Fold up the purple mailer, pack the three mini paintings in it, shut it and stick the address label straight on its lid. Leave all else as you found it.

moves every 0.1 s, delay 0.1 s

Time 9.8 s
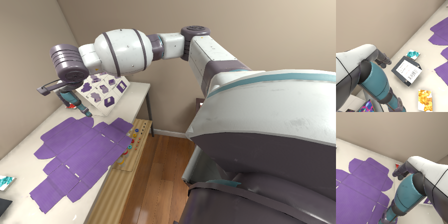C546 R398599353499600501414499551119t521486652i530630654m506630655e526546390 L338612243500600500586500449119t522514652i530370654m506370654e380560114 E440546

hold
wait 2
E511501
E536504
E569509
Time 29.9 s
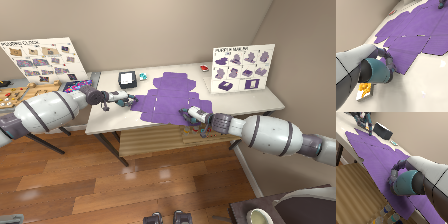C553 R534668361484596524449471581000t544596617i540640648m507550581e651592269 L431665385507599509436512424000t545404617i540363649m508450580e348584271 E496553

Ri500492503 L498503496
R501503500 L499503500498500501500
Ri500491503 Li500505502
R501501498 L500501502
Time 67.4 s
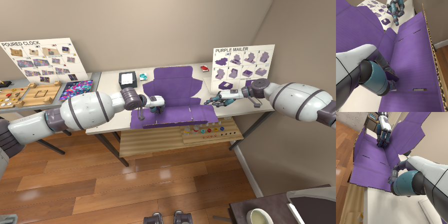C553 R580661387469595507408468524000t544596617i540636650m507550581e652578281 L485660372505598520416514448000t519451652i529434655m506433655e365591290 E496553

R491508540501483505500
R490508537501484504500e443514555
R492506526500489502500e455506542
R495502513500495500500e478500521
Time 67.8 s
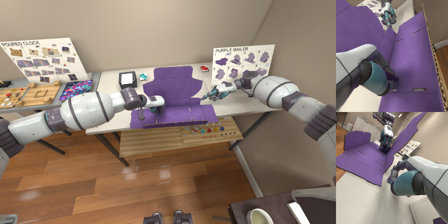C553 R576664402459591500409459500000t544596617i540636650m507550581e630589303 L485660372505598520416514448000t519451652i529434655m506433655e365591290 E496553

hold
hold
R498501500
R484502496
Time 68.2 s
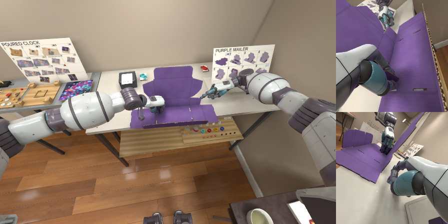C553 R575664405459591498409459496000t544596617i540636650m507550581e624589309 L485660372505598520416514448000t519451652i529434655m506433655e365591290 E496553

R472503490
R478502481
R492501474
R499500469499501501500e529495474
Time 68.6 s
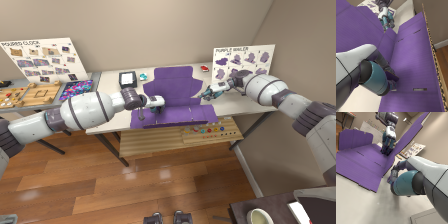C553 R567664401460592498409460496000t544596617i540636650m507550581e628590305 L486660372505598520416515448000t519451652i529434655m506433655e365591290 E496553

R496501465499502501500e529494472
R488501466500505501500e528495469 L500511499
R480501469500507501500i502501499
R474501475499509501500i502501499
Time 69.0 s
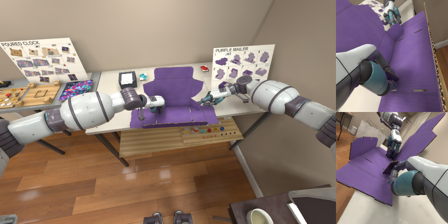C553 R565664389460592499408460499000t544596617i539636650m507550581e640587292 L485660372505598519416514448000t519451652i529434655m506432655e365591290 E496553

R470501483499511501500
R469500494500511500500
R469500503500511500500i501502499e501500499
R474499512500510501500e497500506
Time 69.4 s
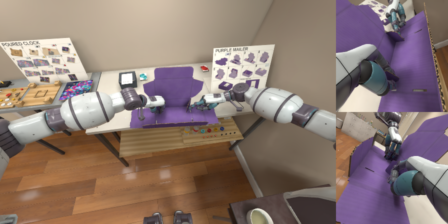C553 R554664380460592505409460512000t544596617i540635650m507550581e646587285 L486660372505598520416515449000t519451652i529434655m506432655e365591290 E496553

R481500516500508501500i500502499
R489500513501505500500
R498501503i499501500
R512499486499504497500
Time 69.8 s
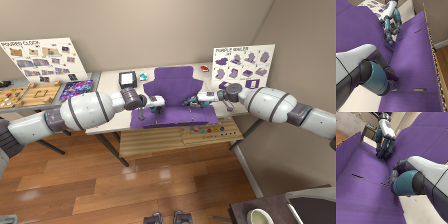C553 R544663384461591510412460524000t544596617i541636649m507550580e644587288 L486660372505598520416515448000t519451652i529434655m506432655e365591290 E496553

R525497472497508495500
R534492471497509494500
R538489476497509493500i499499501e527465472
R539481481497509493500e525462474
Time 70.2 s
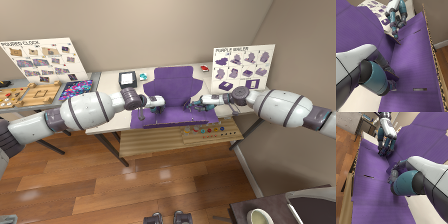C553 R553661376468594511412466533000t544596617i540637649m507550581e653579279 L486660372505598520416515448000t519451652i529434655m506432655e365591290 E496553

R539475483497508494500e523462472
R539474482497508494500
R537473484497507494500
R523484490497504496500
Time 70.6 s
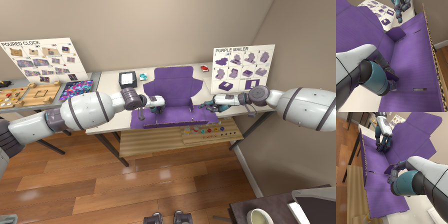C553 R570652368478597512414476545000t544596617i540636650m507550580e663563266 L486660372505598520416515448000t519451652i529434655m506432655e365591290 E496553

hold
R500502501499500500500
hold
hold
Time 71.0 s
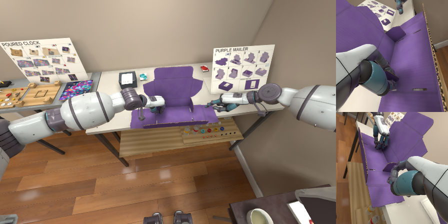C553 R576647364482598510415479549000t544596617i540636650m507550581e665558262 L486660372505598520416515448000t519451652i529434655m506432655e365591290 E496553

Rt499492510i499499501m500499505
Rt496467529i495497502m500501528
Rt488422539i492495503m499532563
Rt483408528i492494503m499571567
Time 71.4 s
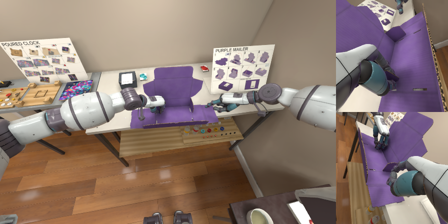C553 R576647364482598510415479549000t544592621i539636650m507549583e665558262 L486660372505598520416515448000t519451652i529434655m506432655e365591290 E496553

Rt484432511m499569545
Rt487457496m499546513
Rt492479495m499524500
hold
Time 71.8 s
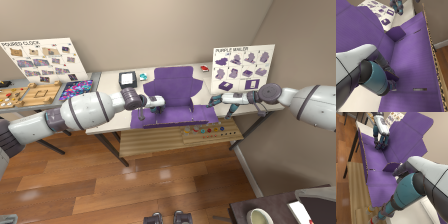C553 R576647364482598510415479549104t526499655i530630654m506617655e665558262 L486660372505598520416515448000t519451652i529434655m506432655e365591290 E496553

hold
R500501498500501499500t500501500i499498501m500500499
R501499480499506498500t500501500i499500500m501500500
R502497461497512496500i500499500m500499500
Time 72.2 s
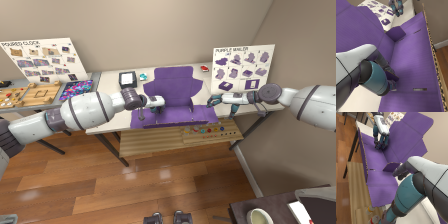C553 R576647364482598510415479549119t521486652i530629654m505630655e666558261 L486660372505598520416515448000t519451652i529434655m506432655e365591290 E496553

R501498458498513497500
R498502467501511499500m500499500
R498506473501510501500
R497506479501509501500t500501501m500499500
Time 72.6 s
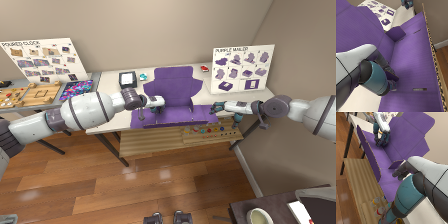C553 R577647349488599511425483564119t521488652i530628654m506629654e670550250 L486660373505598520416515448000t519451652i529434655m506432655e365591290 E496553

R497506486502508501500i500499501m500499500
R497507490503506502500
R498506492503505502500
R498506492503505502500
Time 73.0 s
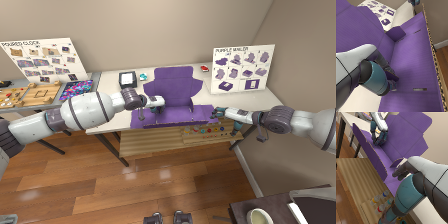C553 R575649341487598516433479571119t521488652i530628654m506628654e671548244 L486660372505598520416515448000t519451652i529434655m506432655e365591290 E496553

R497507491503506502500
R497507491502506502500t500501500m500499500
R496507492503506502500
R496507492503506502500
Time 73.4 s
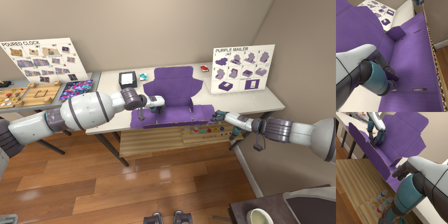C553 R574652337485597521440475576118t521489653i530627654m506628654e671548242 L486660372505598520416515448000t519451652i529434655m506432655e365591290 E496553

R496507491503506503500
R496507491503506503500
R496508490504506503500t500501500i500499500m500498500
R492513487506510503500
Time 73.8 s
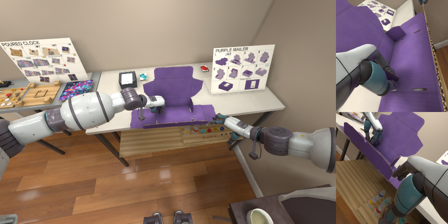C553 R572655333484595527447469579117t521490653i530627654m506627654e671548241 L486660372505598520416515448000t519451652i529434655m506432655e365591290 E496553

R486518482508514505500t500502501
R474525483512512507500i500499500m500499500e492538520
R466529488515509507500i500498500m500498500
R469524500514506506500
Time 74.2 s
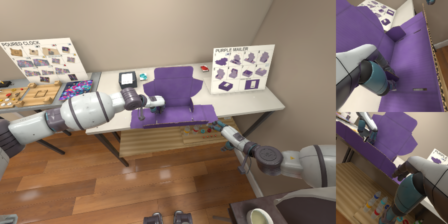C553 R566661327482590540464456582114t521491653i530625655m506625654e670557245 L486660372505598520416515448000t519451652i529434655m506432655e365591290 E496553

R479516512510505504500
R490505527505505501500
R498497535501506500500t500505501i500496501m500498500
R497493534498506499500t500501500i500497500m500497500
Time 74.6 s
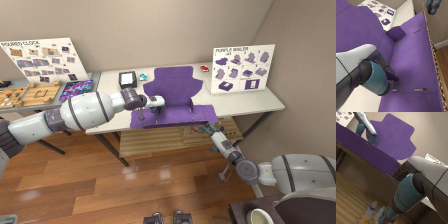C553 R556667332481581555474441577111t522492654i530624655m506624654e664574253 L486660372505598520416515448000t519451652i529434655m506432655e365591290 E496553

R493493526497506499500t500503500i500495500m500496500
R489494520496506498500t500501499m500495500
R488494517496506498500t500502499i500498499m500495500
R488493514495505499500t500503499i500498499m500495500e493505517
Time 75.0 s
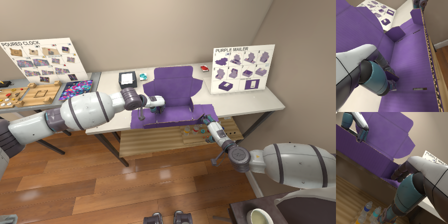C553 R554665343486583554480445581102t522495654i530616655m506619654e661577259 L486660372505598520416515448000t519451652i529434655m506432655e365591290 E496553

R490494510494504499500t500504500i500497500m500496500
R491494509494503498500t500506500i500497500m500496500
R490494507494502498500t500506500i500497500m500495500
R490494508494502499500t500505500i500497500m500495500
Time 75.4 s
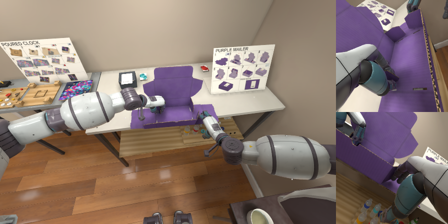C553 R551662347490587549484450585094t522499653i530613655m506614654e659579265 L486660372505598520416515448000t519451652i529434655m506432655e365591290 E496553

R490494508493503499500t500505500i500497500m500495500
R490494507493503499500t500505500i500497500m500496500
R490495506494502498500t500505500i501496500m500496500
R491496505494501498500t500505500i501496500m500496500
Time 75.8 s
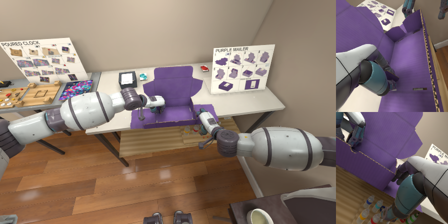C553 R546659350494592540488460591081t522506653i529607655m506608654e656580271 L486660372505598520416515448000t519451652i529434655m506432655e365591290 E496553

R491496505494501499500t500505500i501496500m500495500
R492497505495500499500t500505500i500496500m500495500
R492497504495500499500t500505500i500496500m500495500
R492497504495500499500t500505500i500495500m500496500
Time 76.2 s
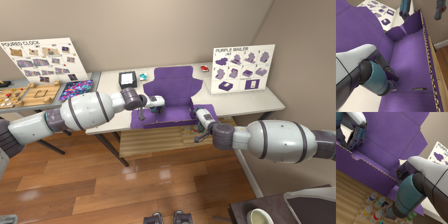C553 R543657352496595532488467594070t522512653i530603655m506602654e654581275 L486660372505598520416515448000t519451652i529434655m506432655e365591290 E496553

R491497504495500499500i500499500m500496500
R492498504494501499500t500504500i500501500m500496500
R492498504494501499500t500504500m500495500
R491498504495500499500t500504500m500495500
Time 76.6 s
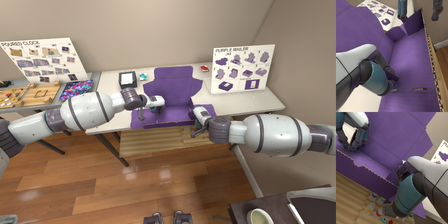C553 R539656352497597525489475596061t522517653i530600655m506597654e651581280 L486660372505598520416515448000t519451652i529434655m506432655e365591290 E496553

R492498503495500499500t500504500m500495500e494497512
R493498502496500500500t499504500m500496500e495497511
R493498502497500500500t499504500m500496500e496499508
R494501500497499499500t500504500m500496500
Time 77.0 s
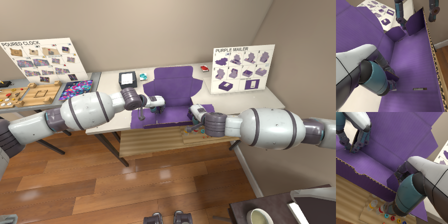C553 R536655353498598519489481598054t522522653i530601655m506592654e649580285 L486660372505598520416515448000t519451652i529434655m506432655e365591290 E496553

R495499501t500505500m500495500
R495501500498499500500m500495500
R495501499t500503500
R497500500t500503500
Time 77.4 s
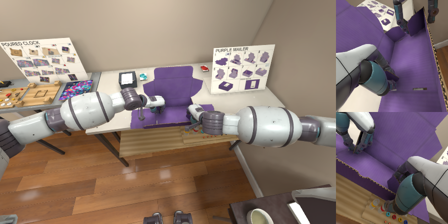C553 R534655353498599516488484598048t521526653i530601655m506587654e647581287 L486660372505598520416515448000t519451652i529434655m506432655e365591290 E496553

Rt500503500
R499501501t500504500
Rt500504499i500496500m500498500
Rt501513497i500489499m500495499
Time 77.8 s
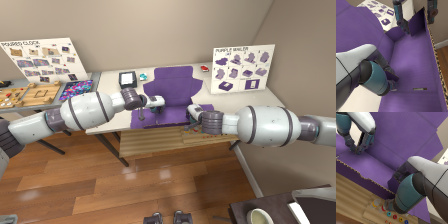C553 R533655353498599515488485598043t522529653i530601655m506584654e647581287 L486660372505598520416515448000t519451652i529434655m506432655e365591290 E496553

Rt502523493i500483498m500492497
Rt502526492i500483497m500492497
R499500501499500500500t503524492i500485497m500491497
R497499501t502516496i500489498m500492499
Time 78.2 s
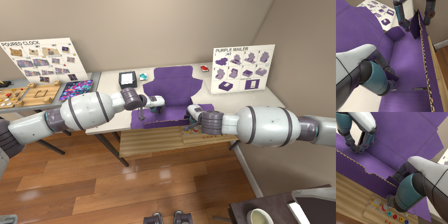C553 R533655352498599515488485598016t522545649i530586653m506577652e646582287 L486660372505598520416515448000t519451652i529434655m506432655e365591290 E496553

R495499501499499500500i500492498m500491498
R494499500498499500500t501509498i500494499m500490498
R493500500t502512496i500493499m500489497
R492500500499499500500t502512496
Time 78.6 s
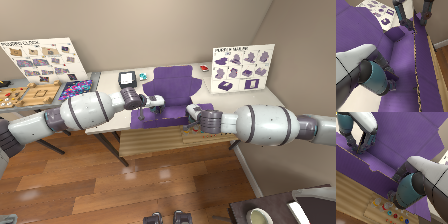C553 R531655352498599513487487598003t522552649i529578651m506573653e646582288 L485660372505598520416515448000t519451652i529434655m506432655e365591290 E496553

R492501499499499500500t503515495i500492498m501489496
R491501499498499500500t503516495m501489496
R492501500m501489496
Rt503514496i500494498
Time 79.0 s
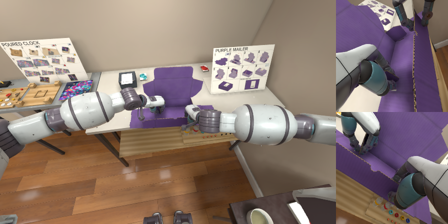C553 R530655351498599511486488598002t521551649i529576652m505571654e644582290 L485660372505598520416514448000t519451652i529434655m506432655e365591290 E496553

R495501502500499500500t504511497i500495499m501491496
Rt504509497i500497499
R497502503t502505499i500498500m501496498
R499501504501499501500t500501500i500500499m499500500
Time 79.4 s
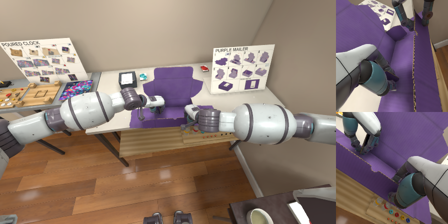C553 R529654351499599510486489598003t520550651i529576652m505570654e644582291 L485660372505598520416514448000t519451652i529434655m506432655e365591290 E496553

R502501504m499500500
R505501505501499500500t500501499i500501500m500501500
R508501506502499500500t500502499i500499500m501500500
R509501506i500500501
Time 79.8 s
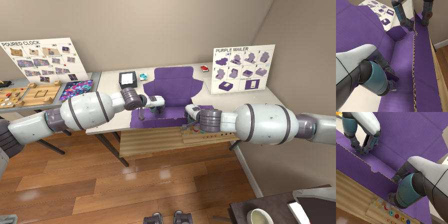C553 R530654352498599511485488598006t520548651i529577652m505571655e646581289 L486660372505598520416515448000t519451652i529434655m506432655e365591290 E496553

R508500505502499500500t500499499i500503500m500503499
R507500504t500492500i500508501m500508500e505493496
R507500504501500501500t500495500i500504500m500504500
R507500504501500501500t500490501i500507501m500507501
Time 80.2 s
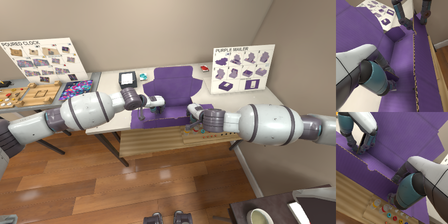C553 R533654353498599514483486598008t520547651i529579653m506572654e648580287 L486660372505598520416515448000t519451652i529434655m506432655e365591290 E496553

R508501503501499500500t500492501i500505501m500505500
R508500504502499500500t501487501i500510501m500509500
R509501503502499501500t501490501m500505500
R511502501503499501500t501488501i501508501m500507500
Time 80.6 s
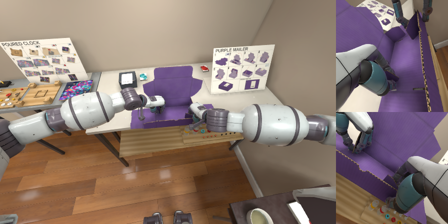C553 R536654355497599516483484597028t521535652i529587654m506581654e650578284 L486660372505598520416515448000t519451652i529434655m506432655e365591290 E496553

R516502498506499501500t500496501i501505501
R520502495509499502500t500496500i500507500m500507500
R523503493510499503500t500499500
R523504492510498503500t500496500i500508500m500507500
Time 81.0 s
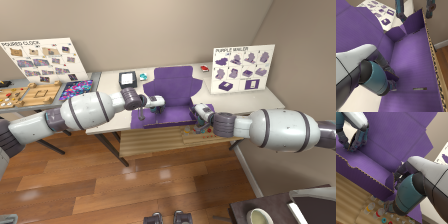C553 R543654354495597524482475595048t521524653i530597655m506589654e655576276 L486660372505598520416515448000t519451652i529434655m506432655e365591290 E496553

R522505491510498503500t500497500i500505500m500504500
R521507489510498503500t500494500i500506500m500506500
R520508486510499503500t500496500e512491476
R520508485510499503500t500494500i500506500m500506500
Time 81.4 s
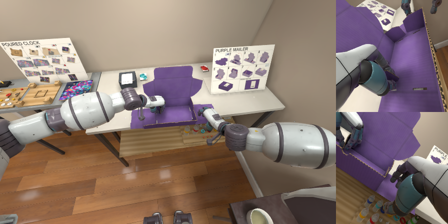C553 R552655350491592538480461590059t521521653i530604655m506596655e661573264 L486660372505598520416515448000t519451652i529434655m506432655e365591290 E496553

R520508486510499503500i500504500
R520510486510498502500t500494500i500506500m500506500
R518512486510498502500t500496500i500503500m500503500
R518515487510499503500t500494500i500506500m500506500
